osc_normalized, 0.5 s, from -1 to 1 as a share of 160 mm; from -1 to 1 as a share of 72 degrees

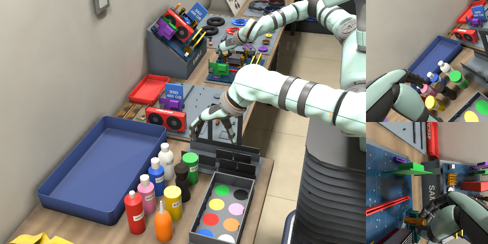R 602 -382 64, 20 -54 -82, 94 35 0, 11, tips 13 27 104, 21 49 105, 6 50 105. L 424 407 234, -6 0 -100, -100 -1 6, 81, tips 13 10 103, 18 -89 104, 3 -90 105. Base. Camera 216 1151 841, 30 -76 -58, -94 -34 -4

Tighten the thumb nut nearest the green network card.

[0.004, 0.001, -0.001, -0.003, -0.004, -0.196, 1.00, 0.013, 0.057, -0.050, -0.005, -0.030, -0.017, -0.003, -0.032, -0.020, 0.002, 0.003, -0.002, 0.000, 0.000, 0.000, -1.00, 0.000, 0.000, 0.000, 0.000, 0.000, 0.000, 0.000, 0.000, 0.000, 0.000, 0.000, 0.000]
